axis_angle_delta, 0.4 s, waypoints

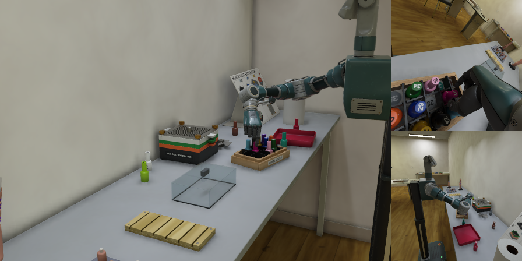R 454 -18 983, -2 2 -100, -37 93 2, 22, tips 15 20 124, 15 70 126, 6 44 65, -10 42 58, -22 41 53. Base. Camera 124 1592 1488, 34 -90 -27, -94 -35 -2

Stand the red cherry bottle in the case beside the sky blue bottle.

position: -0.5 -2.5 5.2; rotation: 0.05 0.00 -1.00 1.8; gripper: 2.7; thumb: 0.0 -0.2 0.0; index: 0.0 0.6 0.0; middle: 0.0 0.0 0.9; ring: 0.0 -0.2 0.6; little: 0.1 -0.1 0.5
base: 0.0 0.0 0.0
